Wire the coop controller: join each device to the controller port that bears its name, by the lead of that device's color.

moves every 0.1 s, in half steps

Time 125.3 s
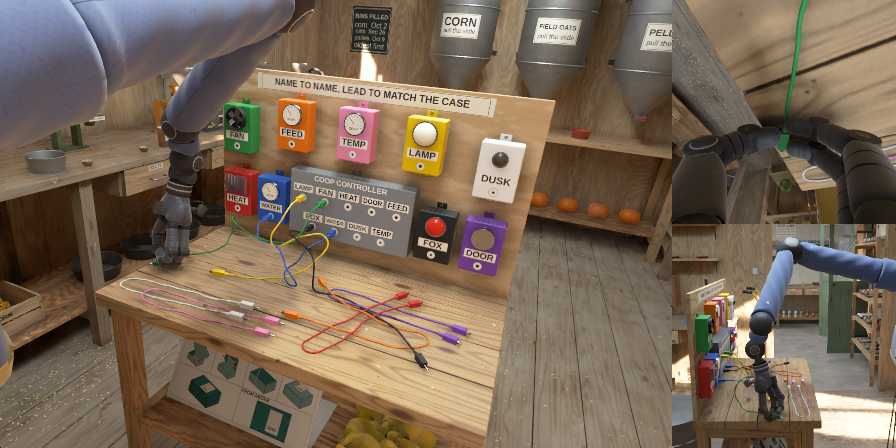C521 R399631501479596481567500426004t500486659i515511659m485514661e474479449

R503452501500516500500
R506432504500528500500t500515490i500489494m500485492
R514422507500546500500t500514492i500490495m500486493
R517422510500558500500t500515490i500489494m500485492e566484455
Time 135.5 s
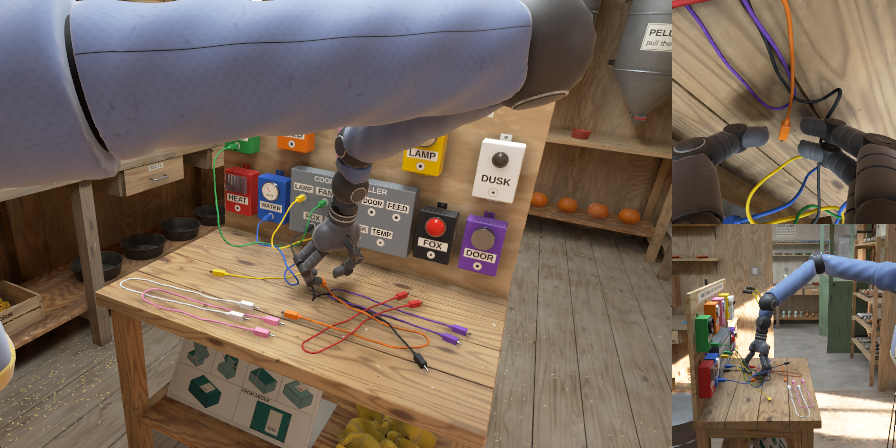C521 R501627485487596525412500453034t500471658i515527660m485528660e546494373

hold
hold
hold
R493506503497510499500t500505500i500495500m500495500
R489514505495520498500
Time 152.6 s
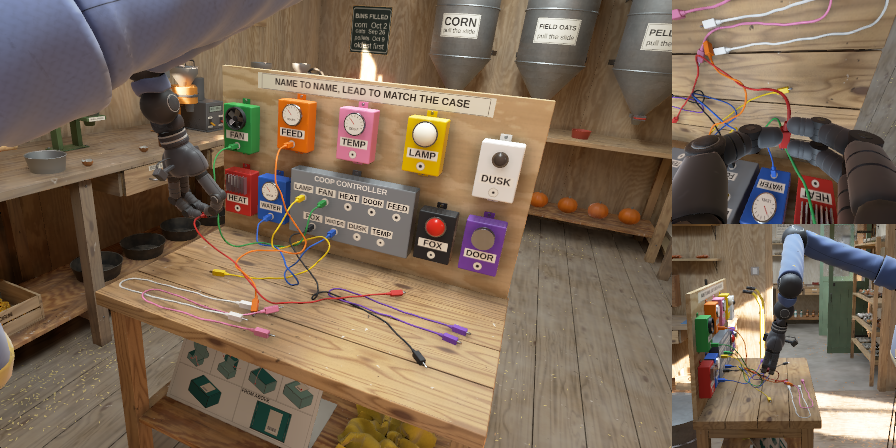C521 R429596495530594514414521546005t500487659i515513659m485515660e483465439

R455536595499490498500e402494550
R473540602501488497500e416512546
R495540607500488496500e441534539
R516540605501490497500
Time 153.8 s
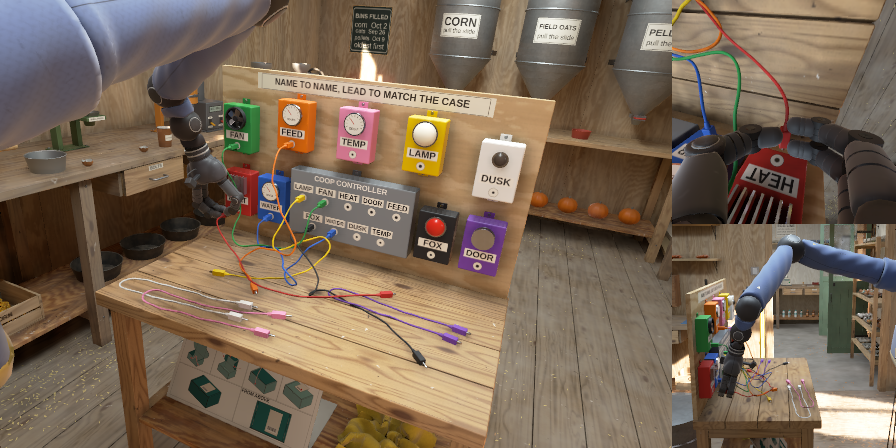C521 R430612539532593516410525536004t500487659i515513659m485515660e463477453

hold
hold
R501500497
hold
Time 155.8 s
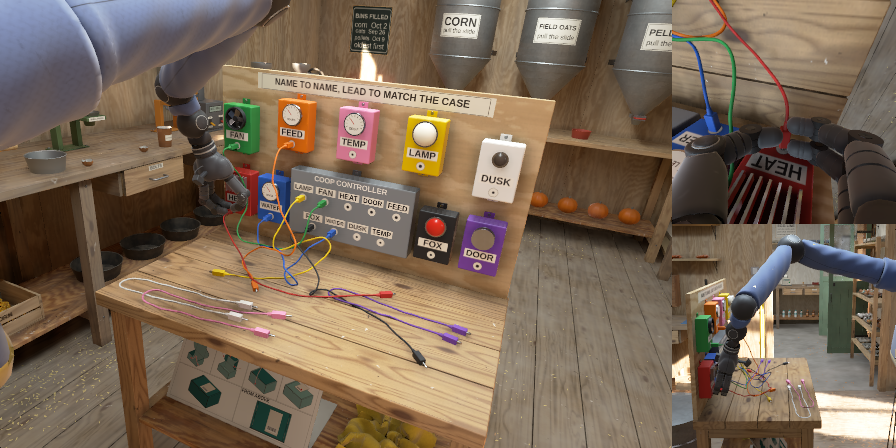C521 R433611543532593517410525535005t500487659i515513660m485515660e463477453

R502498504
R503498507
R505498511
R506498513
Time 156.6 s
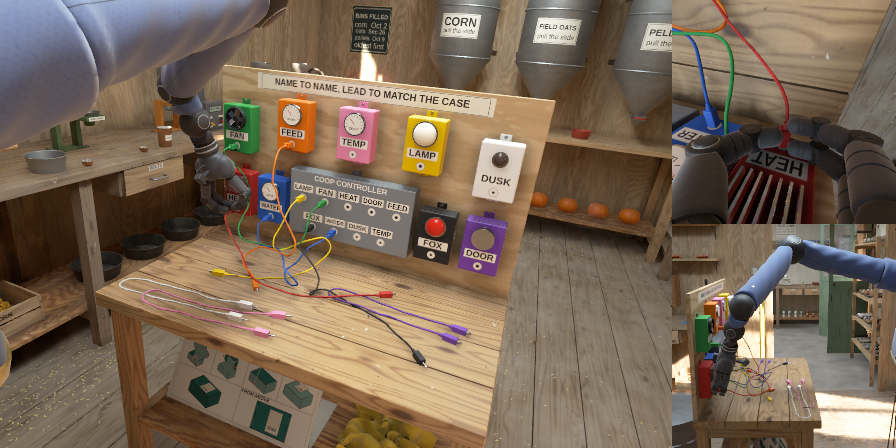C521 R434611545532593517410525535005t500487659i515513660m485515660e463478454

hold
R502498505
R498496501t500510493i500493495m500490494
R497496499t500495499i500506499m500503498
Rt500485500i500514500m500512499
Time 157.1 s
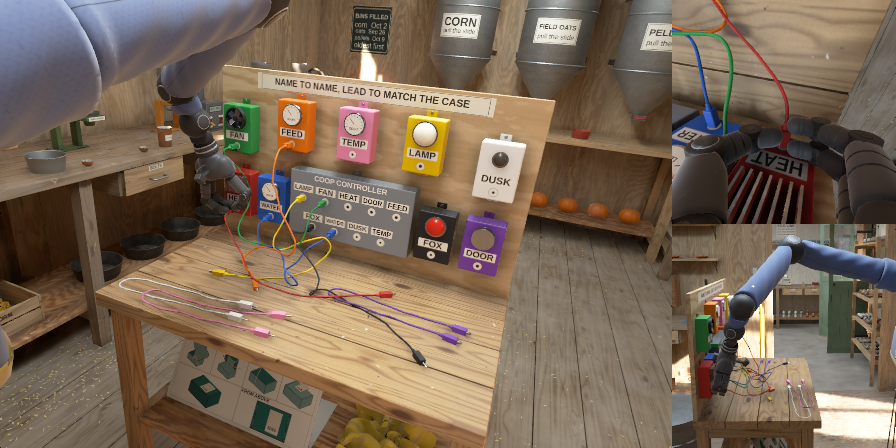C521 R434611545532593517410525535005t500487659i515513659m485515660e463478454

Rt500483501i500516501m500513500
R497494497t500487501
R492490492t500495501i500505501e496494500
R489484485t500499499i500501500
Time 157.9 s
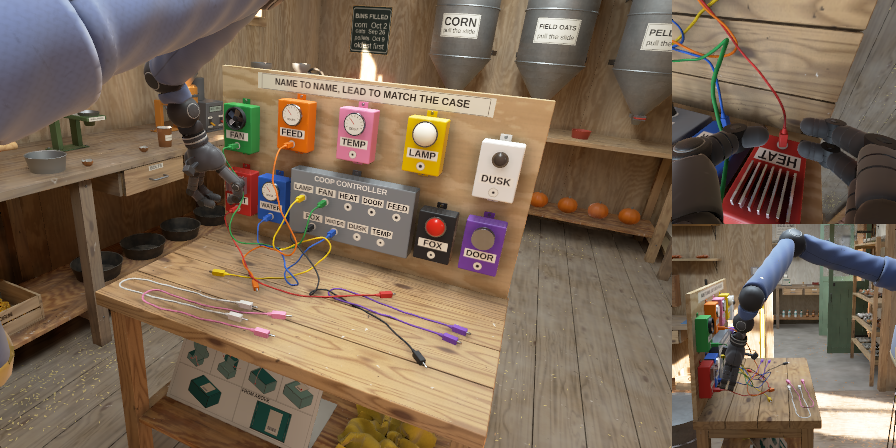C521 R429604537531593518409524535035t500471658i515528660m485528660e466470450

R466438414497494503500e528444465
R478446401496490506500e548452456
R498464392497484508500e576464444
R518484389498480510500e596478435
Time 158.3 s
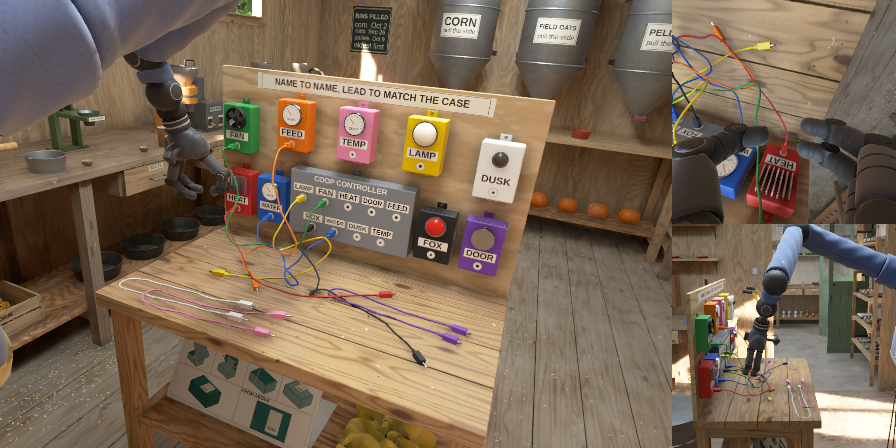C521 R424591515526594520406521527034t500471659i515528660m485527660e476457439

R537508392497476512500e612498428
R548526397498474514500e623516421
R554540406499474513500e627534417
R558548413499474513500e624548414
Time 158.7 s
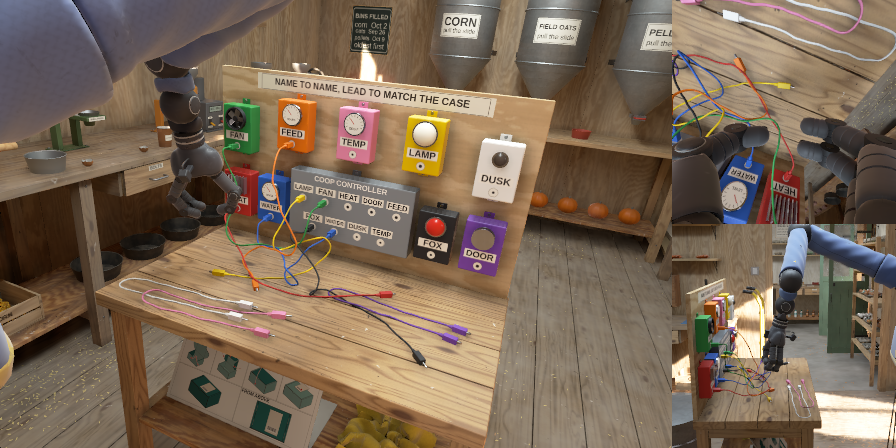C521 R434596492513596524401512508034t500471659i515528660m485527660e502459422

R561558420502474514500e622562406
R562564433504474514500e616570402
R554564458503480512500e591570420
R543556488501486508500
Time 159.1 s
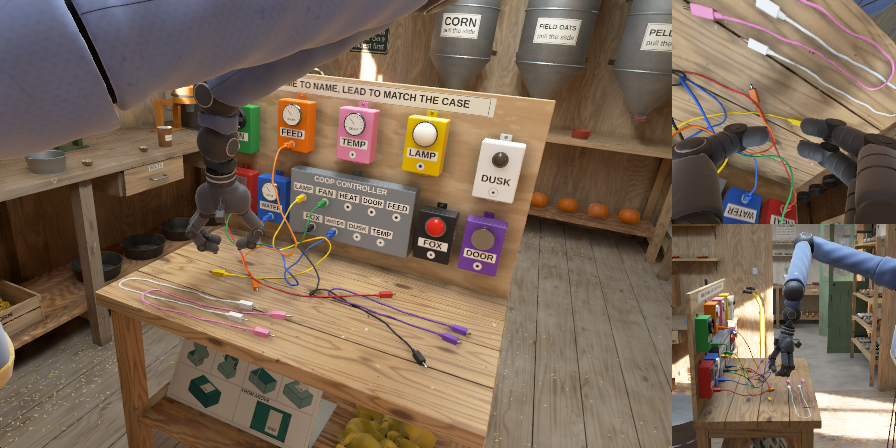C521 R447610478499596527401502490034t500471659i515528660m485527660e525472403

R529542507502490504500
R516526517
R507512510500498500500
hold
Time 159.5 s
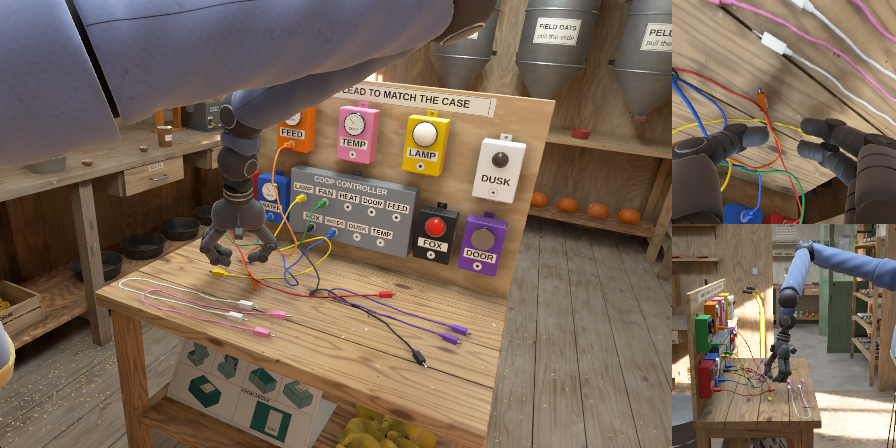C521 R452617480496596527401500485034t500471659i515528660m485527660e530479400

hold
hold
hold
hold
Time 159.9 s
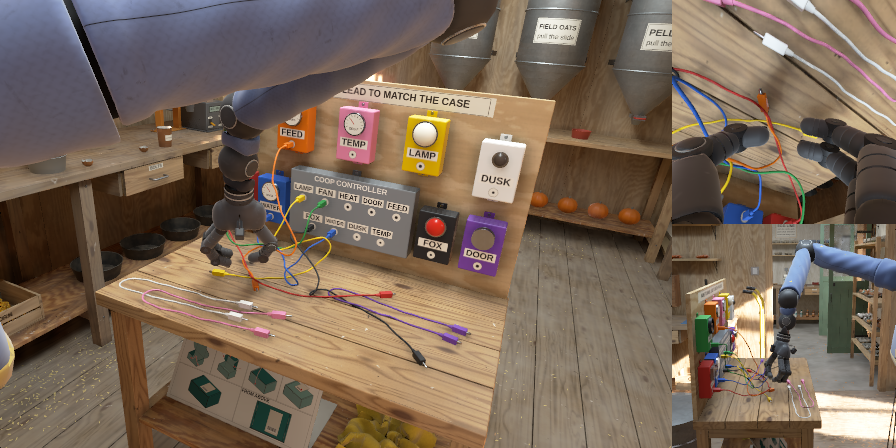C521 R452617480496596527401500485034t500471659i515528660m485527660e530479400

R495498502
hold
hold
hold
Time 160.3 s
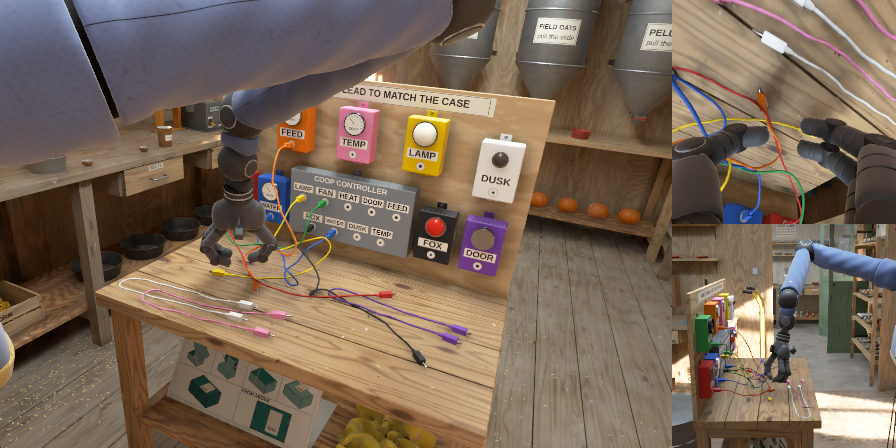C521 R452617481496596527401500485034t500471659i515528660m485527660e530479400

R508504492t500505499i500495500m500495500
R517512484500498500500
R523520479500496500500t500504500i500495500
R529522476500496500500t500502500i500495500m500496500e525518467
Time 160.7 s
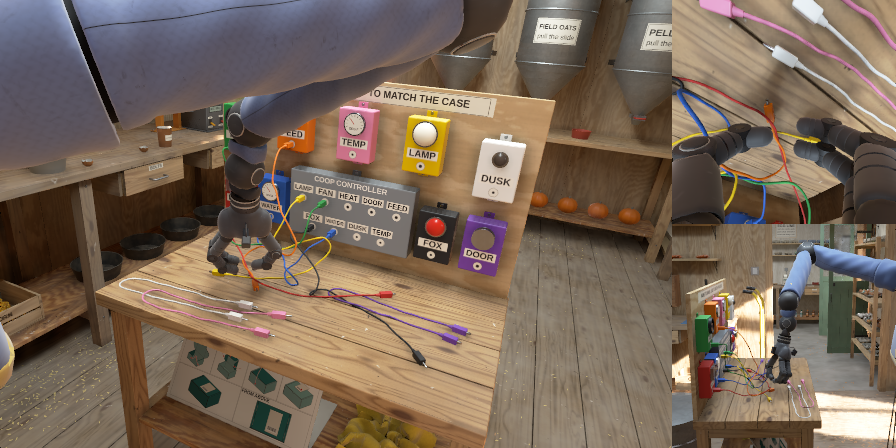C521 R456621477495596527402500483025t500476658i515523660m485523660e533482397

R531522475t500502500e526520464
R529522476500498500500t500503500e524520465
R520530482t500500499e520526476
R513534490t500504497i500495498m500495498e513530490
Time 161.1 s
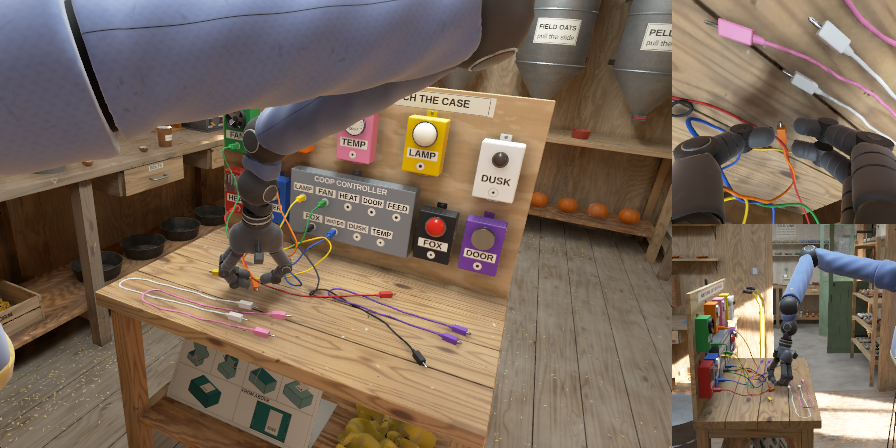C521 R462627473494596527402499481020t500478658i515520660m485520660e537486390

R502530505t500501500i500499500m500499500e504526505
R493520518t500504499i500497499m500497499e495518518
R488508523t500500502i500502501m500502501
R489500520
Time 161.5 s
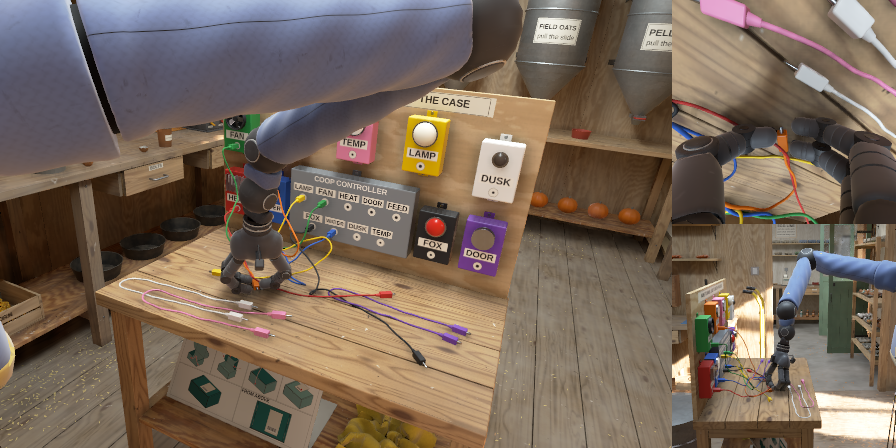C521 R461631477494596527402499481016t500480658i515518659m485518659e536489394

R493496510
R496496502
hold
hold
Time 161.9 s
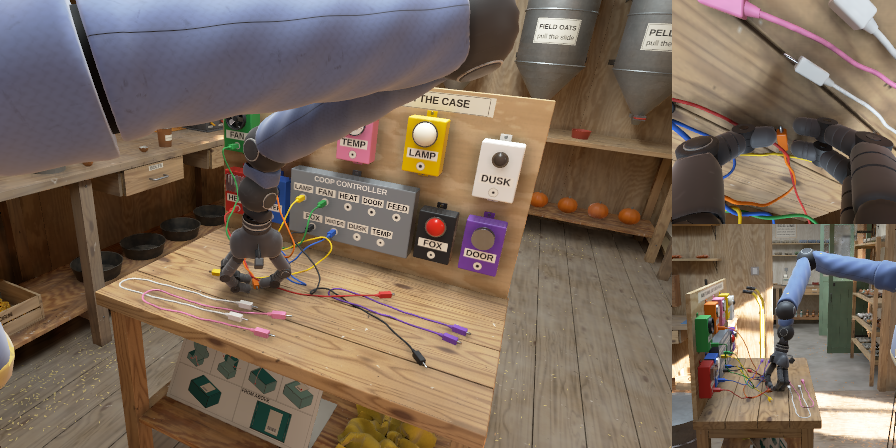C521 R461631477494596527402499482017t500480659i515519660m485519660e535489395

hold
hold
hold
hold
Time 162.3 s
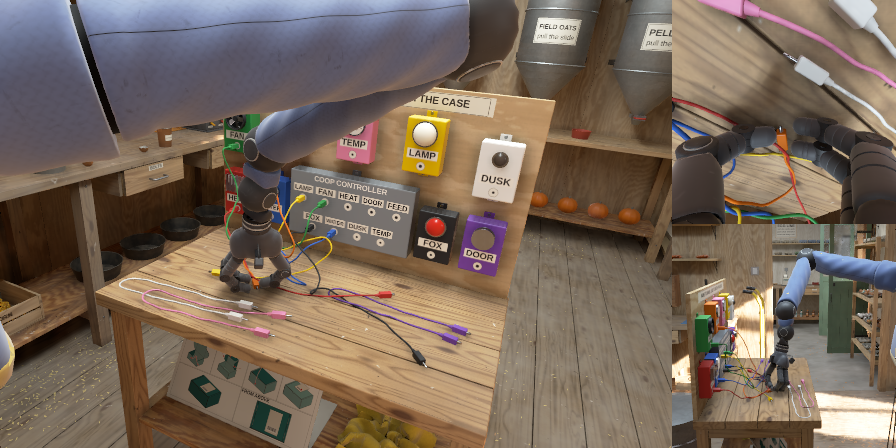C521 R461631478494596527402499481018t500480659i515519660m485519660e535489395

hold
hold
hold
hold
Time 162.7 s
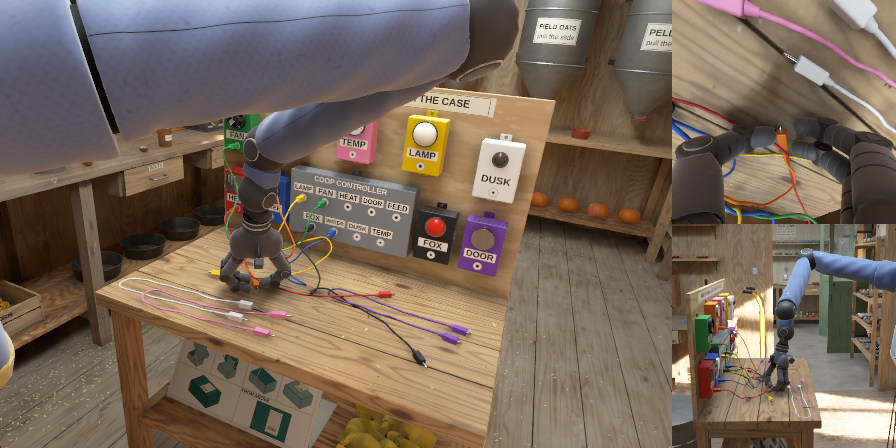C521 R461631478494596527402499481018t500480659i515519660m485519660e535489395

hold
hold
hold
hold
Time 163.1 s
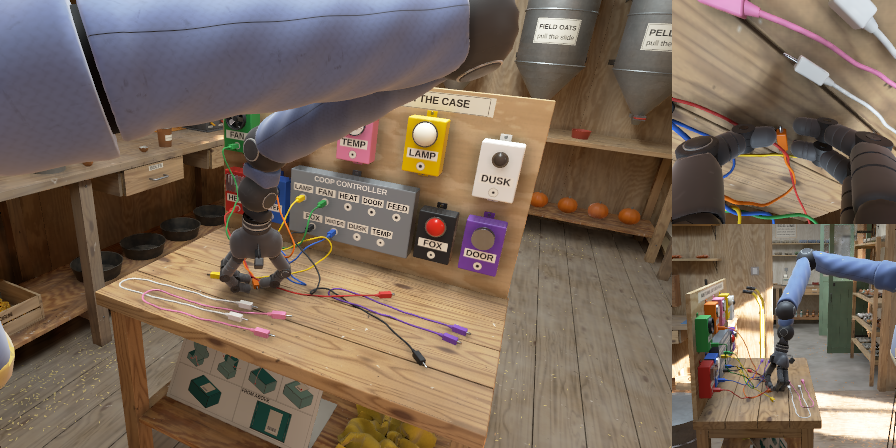C521 R461631478494596527402499482018t500480659i515519660m485519660e535489395

R497504503502494499500t500505500i500495500m500496500
R499508507501492497500
R500504504499494498500t500500501m500495500
Rt500497500i500497501m500495500
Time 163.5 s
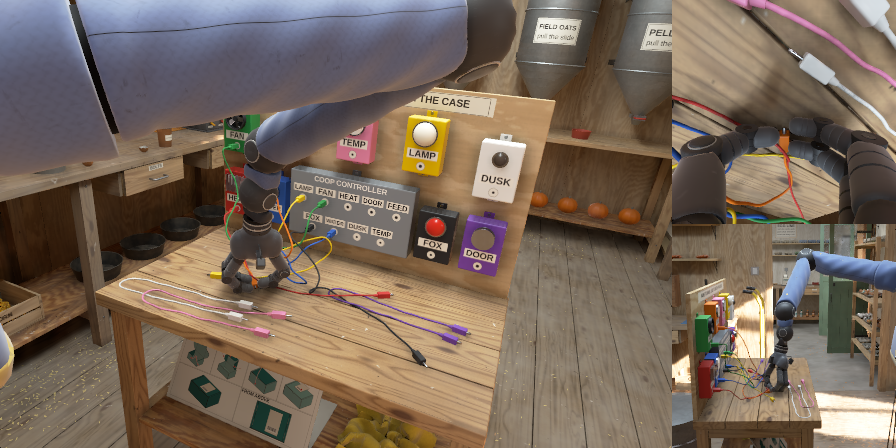C521 R461632478494596527403500477010t500482659i515514658m485516660e535490396

Rt500497500i500497502m500501500
R500502500502500499500i500497502
Ri500497501
Ri500497501
Ri500497501
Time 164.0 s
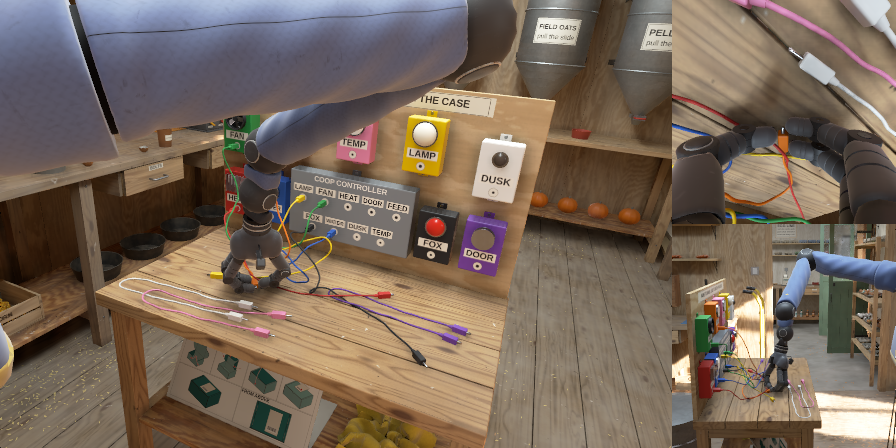C521 R461632479494596527403500477011t500480659i515510658m485517660e535490396

Ri500497502
Ri500497502
Ri500497502
Ri500497501
Ri500496501
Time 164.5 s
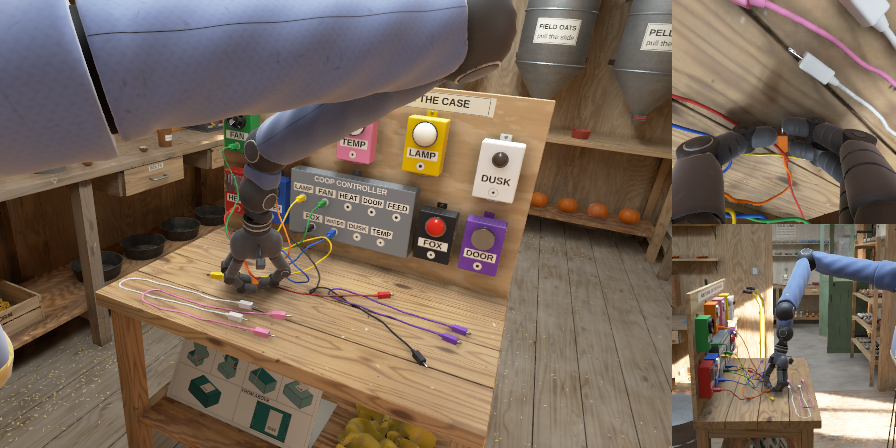C521 R461632479494596527403500477009t500480659i515507659m485517660e535490396

hold
Rt500505498i500499500m500497499
Rt500512494i500495497m500491496
Rt500515492i500493495m500489494
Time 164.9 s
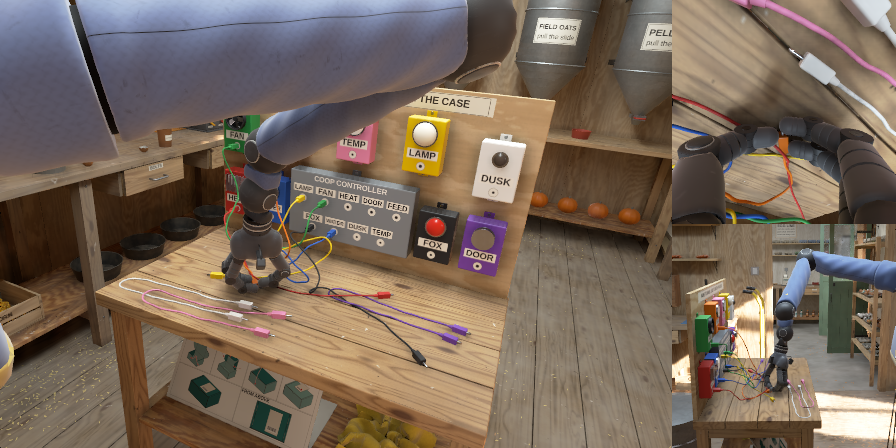C521 R461632479494596527403500477005t500482658i515504658m485516659e535490396

Rt500512494i500493496m500490495
Rt500511494i500495498m500490496
Rt500512494i500495499m500489496
Ri500495498m500488495
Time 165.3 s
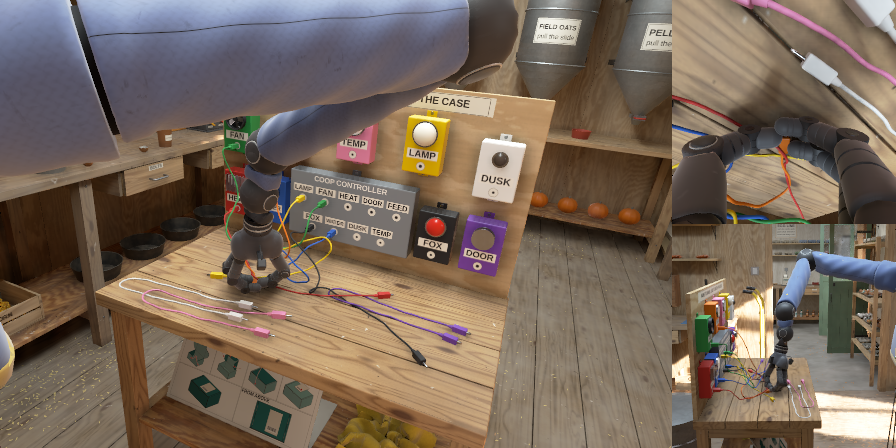C521 R461632479494596527403500477000t500487657i515499656m485515659e535490395

Rt500513493i500495498m500487495
Rt500514492i500494497m500486494
hold
Rt500515491i500493496m500485493
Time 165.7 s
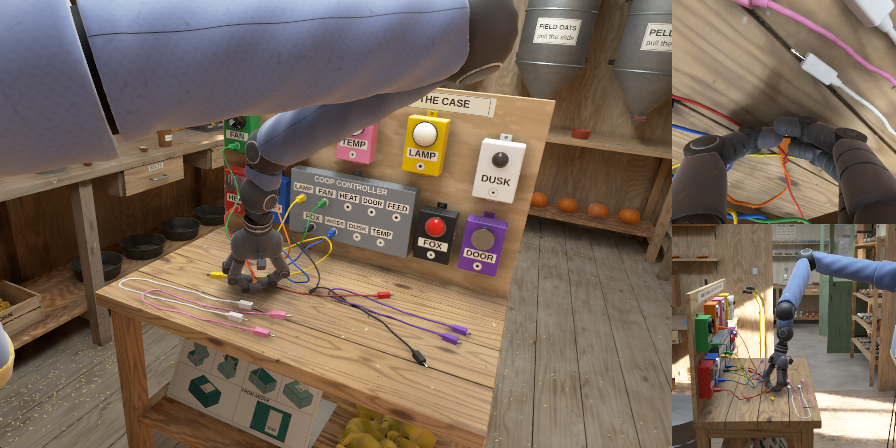C521 R461632479494596528403500477000t500487657i515498657m485516659e535490395

hold
R499500498m500484493
R501494493500498500500t500516490i500492495m500483493e511510484
R506486484500494500500e519518470
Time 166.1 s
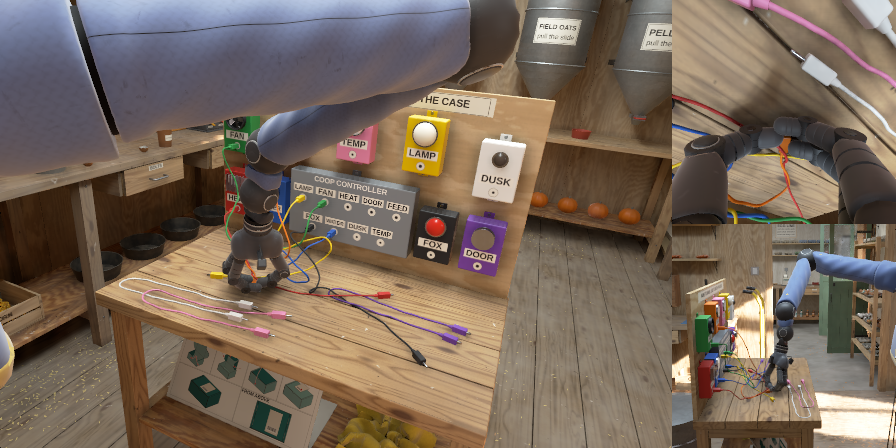C521 R461632478493596528403500476000t500488658i515498657m485516660e536491394

R516474471500490500500t500517489i500491494m500481491e532516444
R528466459500486500500t500514491i500493496m500483491
R546466447499482498500t500510494i500496498m500485492
R562472442499478498500t500509495m500486492
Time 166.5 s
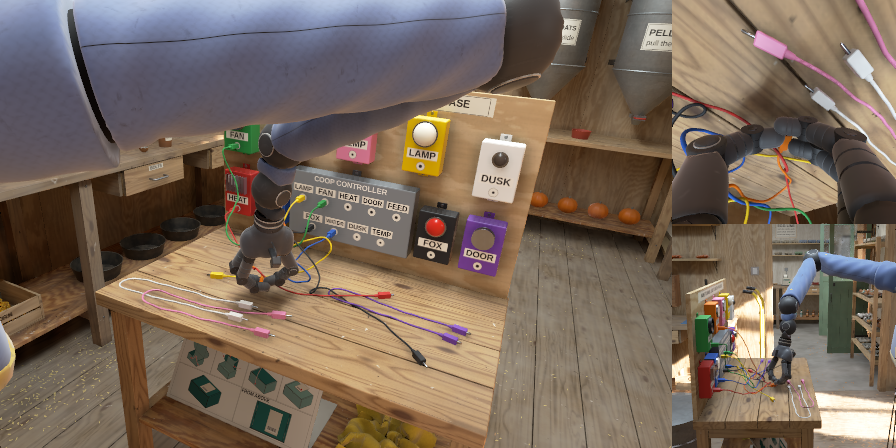C521 R468626469491596527406501466000t500489658i515498657m485516663e543490379

R574486441500474500500t500511493i500495497m500485491e537496392
R582496444500474500500t500513492i500493496m500484491e532500394
R585500445500474500500t500515490i500492495m500482490e533526387
R585502445498476501500t500516489i500490494m500481489e533548382
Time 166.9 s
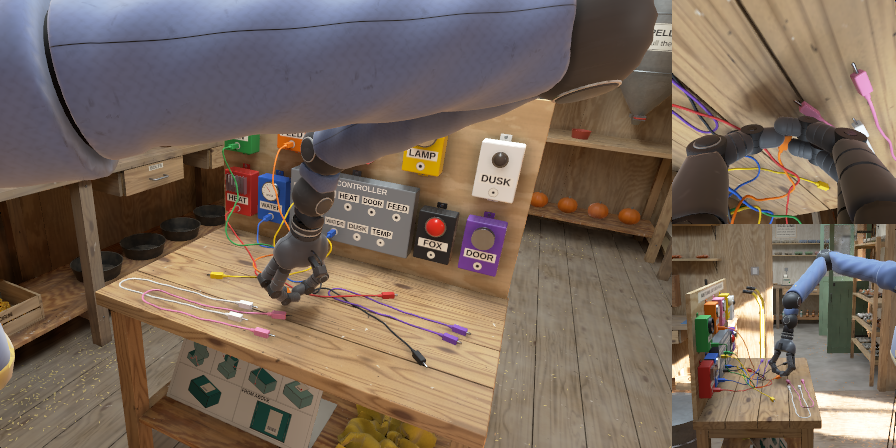C521 R486624457486596525415500448000t500489658i515498657m485516663e551492355

R589504445497478499500t500517488i500490493m500480487e527558385
R586508448499482498500m500479487
R582514453499490498500
R575514458
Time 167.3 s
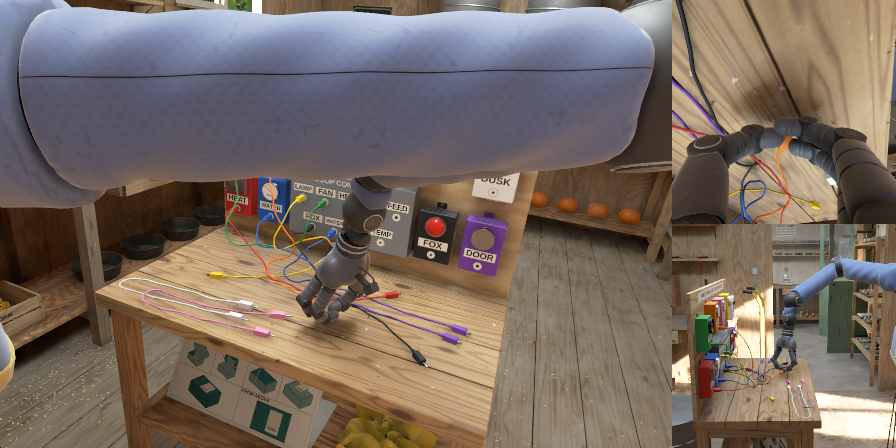C521 R506627445482596522422500437000t500490658i515498657m485516663e555500333

R563518465
R549520472t500514491i500492496m500481489e502508464
R531516482t500510493i500495497m500484490
R516510491t500507496i500498499m500487492
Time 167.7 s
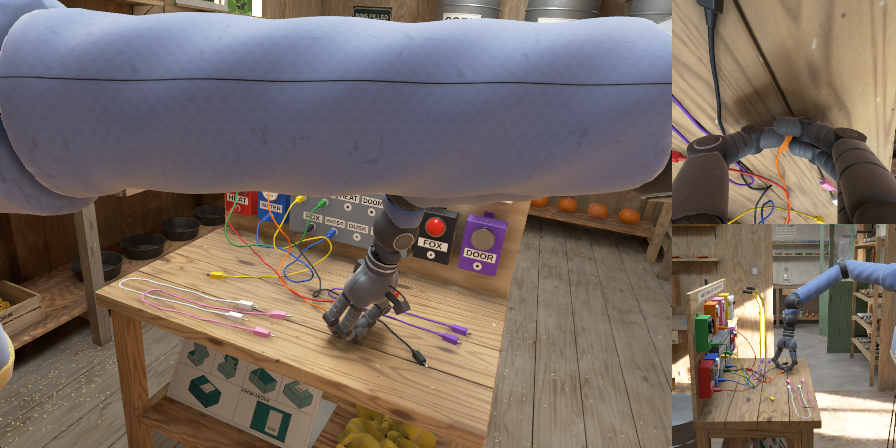C521 R517631439482596522423500437000t500490657i515498657m485516663e555502324

R506508495t500508495i500497498m500486492
Rt500511493i500495497m500486492
Rt500513491i500494496m500484492
Rt500515490i500493495m500483491
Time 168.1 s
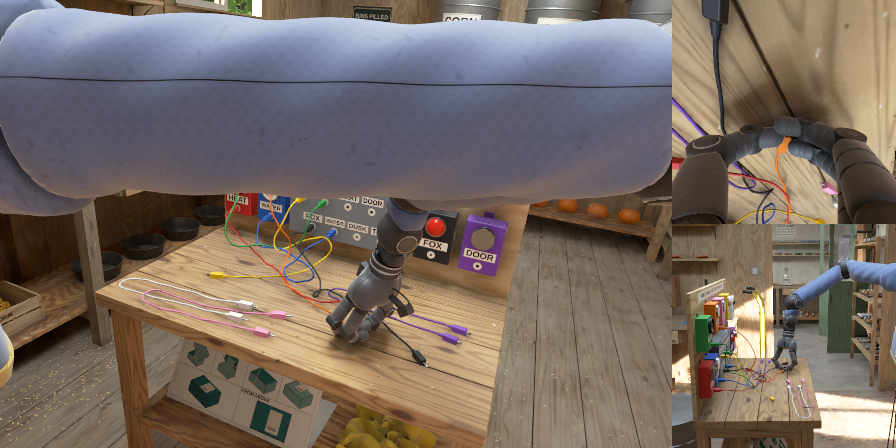C521 R519632438482596522422500437000t500488658i515498657m485516662e555503323

Rt500517489i500491494m500481490
Rt500517488m500480489
Rt500518487i500490493
hold
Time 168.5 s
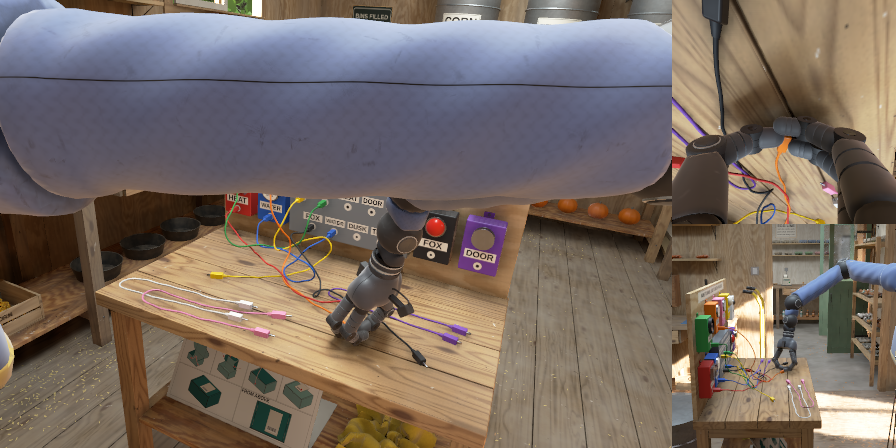C521 R519632438482596522422500437000t500489658i515497657m485516662e555503323

hold
hold
hold
hold
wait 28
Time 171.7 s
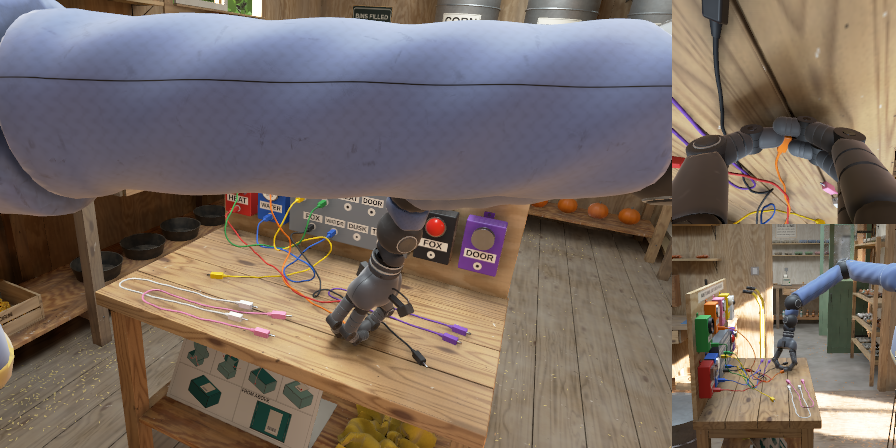C521 R519632438482596522422500437000t500489658i515497657m485516662e555503323

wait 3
Rt500519486m500480490
hold
hold
R497502499
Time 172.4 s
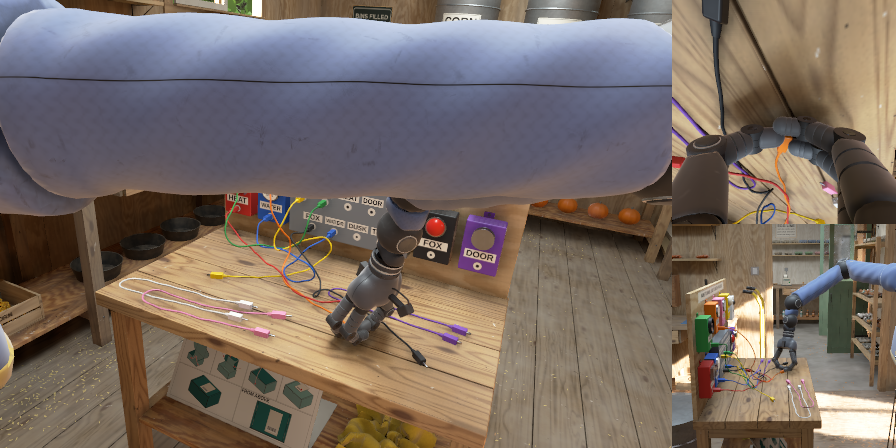C521 R519632438482596522422500437000t500489658i515497657m485516662e555503323

hold
hold
hold
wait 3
R497496499
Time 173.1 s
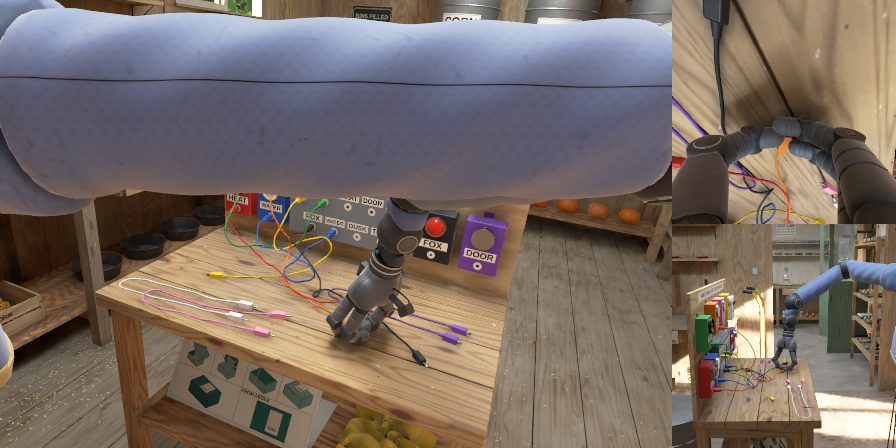C521 R519632438482596522422500437000t500489658i515497657m485516662e555503323

hold
hold
hold
R497496499
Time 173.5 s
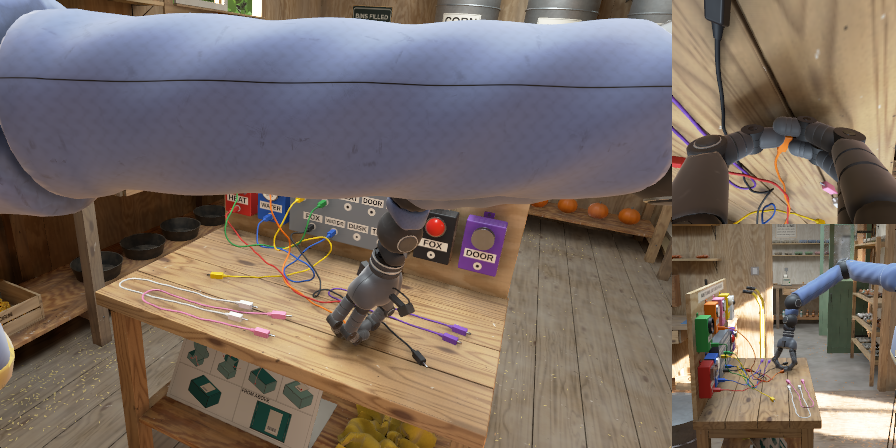C521 R519631438482596521422500437000t500489658i515497657m485516663e555503323

hold
hold
Rt500517486i500491493
Rt500514489i500494495m500483491
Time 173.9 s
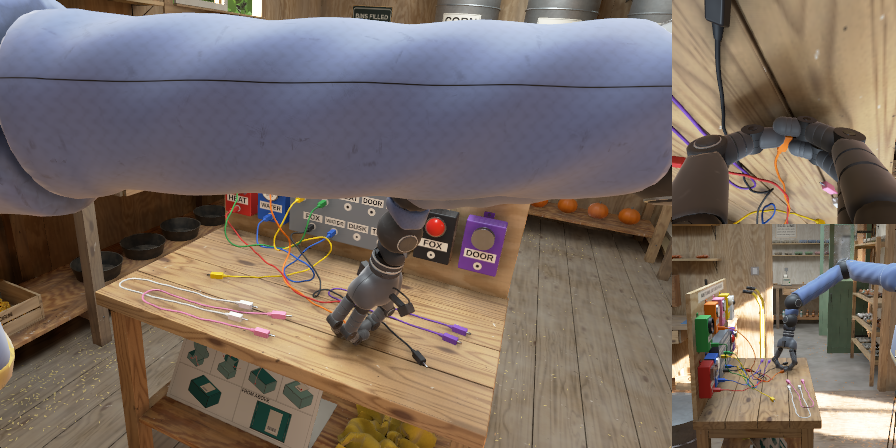C521 R519631438483596521422500437000t500490657i515497657m485516663e555503323

R496500502t500505496i500498498m500492497
R496506502t500496501i500502501m500500499
Rt500494502i500504501m500502500
Rt500493501i500505501m500504500
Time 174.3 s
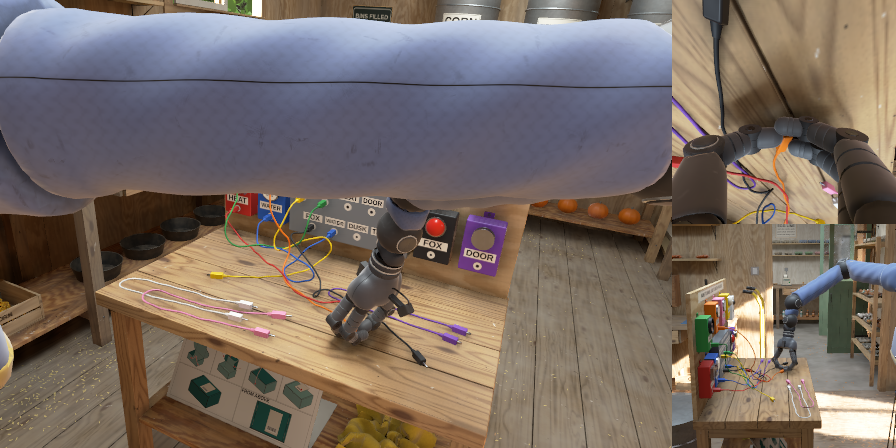C521 R519632438482596521422500437000t500486657i515500657m485517662e555503323

Rt500494501i500507501m500506501
Rt500490500i500519502m500509499
Rt500485502i500522502m500513498
Rt500489501i500521502m500508498
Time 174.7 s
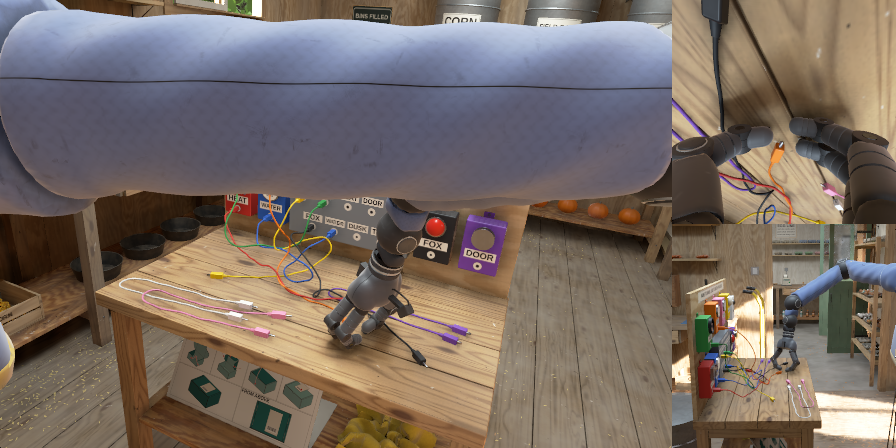C521 R519632438483596521422500437028t500473659i515518658m485528661e555503324

Ri500516502m500502499
Ri500512502
hold
Rt500501500i500506502
hold
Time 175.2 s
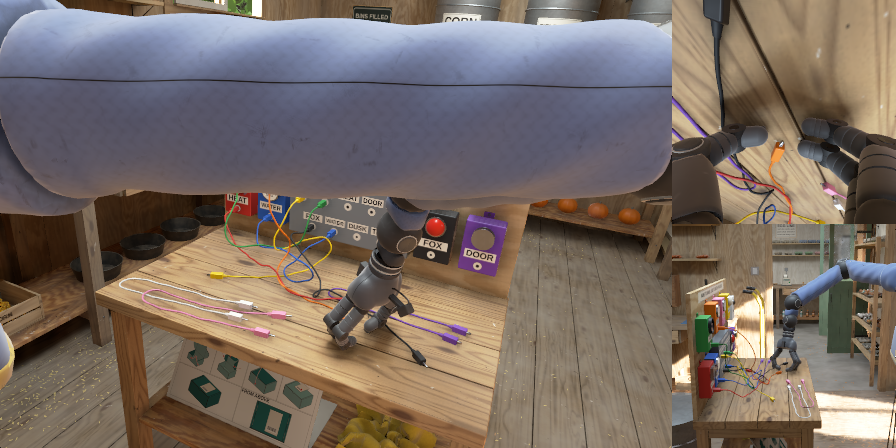C521 R519632438483596521422500437036t500470659i515530659m485528661e555503324

Ri500503502m500500499
Rt500501500
Ri500502503
hold
Ri500501503
R496492500502502499500
R496482500502504499500
R487468501503514501500i500500501
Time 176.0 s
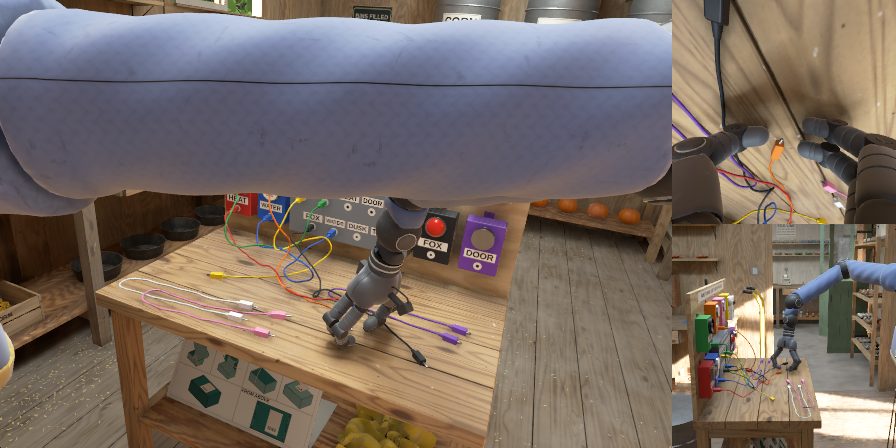C521 R518630438483596522422500438036t500471659i515530662m485528660e555502323

R476454504501526502500i500498499
R460454509500540500500i500497498
R449464514500552500500e498488521
R440476518498558501500
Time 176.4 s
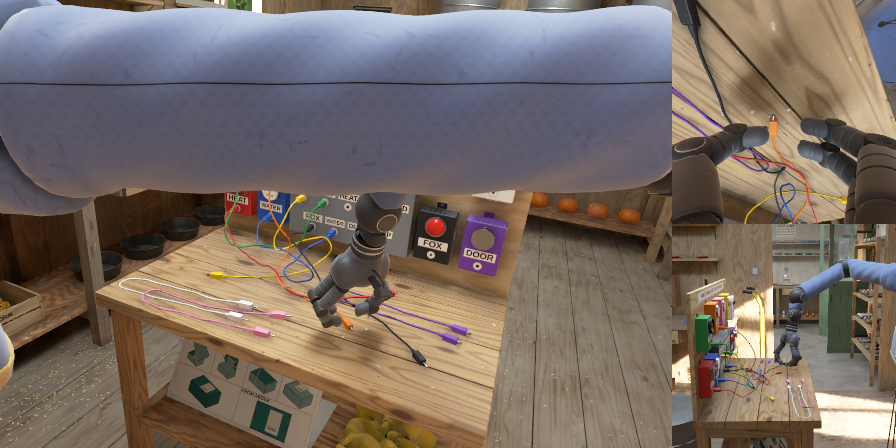C521 R513622440489596526409500459035t500471659i515528661m485528660e555500323

R434486519498562501500
R434492519500562500500
R436492520500560500500
R439494516500560500500
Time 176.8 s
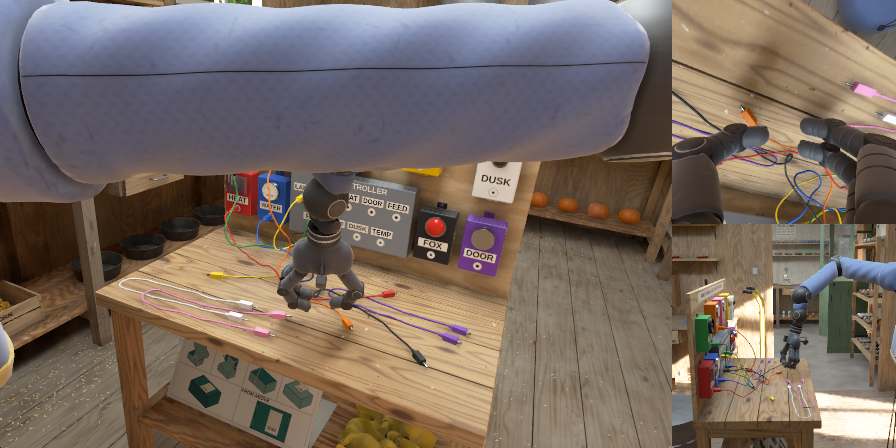C521 R498620445503596528401500510034t500471659i515528660m485528660e554498339

R439494516500558500500
R440494518498556501500
R440496518498556501500
R440496518500556500500e464482617
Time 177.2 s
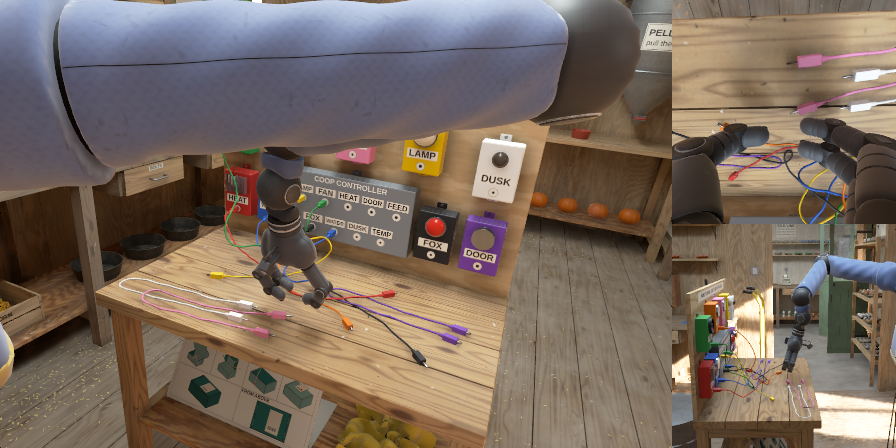C521 R486619449515596524415500552034t500471659i515528660m485528660e549496364

R440494518500558500500e456476618
R438492519498560501500
R436494520498562501500
R434496519500564500500
